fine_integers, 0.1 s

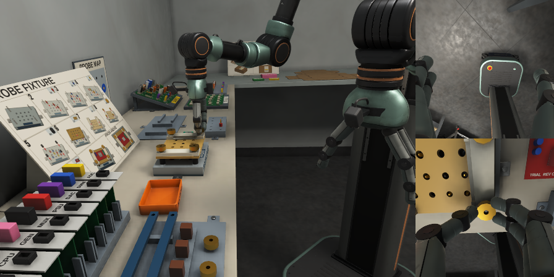R 471 -303 83, 0 0 -100, -67 -74 0, 16, tips 0 -17 145, 12 15 146, -12 17 146. L 484 183 114, 0 0 -100, 0 -100 0, 126, tips 0 75 145, 12 -74 147, -12 -74 147. Base. Camera 941 367 348, -56 -75 -35, -79 61 -5
47145,-30271,8289,29314,-11262,-9,1602,0,-1691,14486,1152,1547,14597,-1151,1695,14620,48424,18290,11406,-31414,3,32,12610,0,7515,14544,1151,-7409,14653,-1151,-7409,14653,0,0,0

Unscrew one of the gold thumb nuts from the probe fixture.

47040,-30244,8378,31202,-3564,-21,122,0,-291,13886,1151,447,14197,-1151,395,14220,48399,18308,11404,-31420,3,15,12610,0,7515,14544,1151,-7410,14652,-1151,-7410,14652,2,-7,3
